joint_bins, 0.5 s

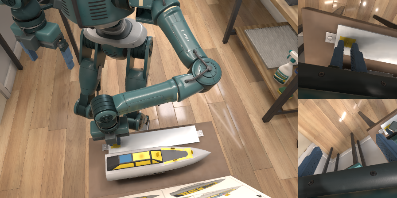R joints 106 14 -79 103 -72 100 -88, 352 11 282, 0 0 -100, 0 100 0, 110. L joints 62 46 -73 104 -109 91 -99, 443 205 35, 0 0 -100, -43 90 0, 15. Torso joints 349. Base. Camera 716 417 743, -55 -17 -82, -29 96 -1

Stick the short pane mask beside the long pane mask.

128 128 128 128 128 128 128 255 125 127 126 126 125 124 127 35 128 128 128 128
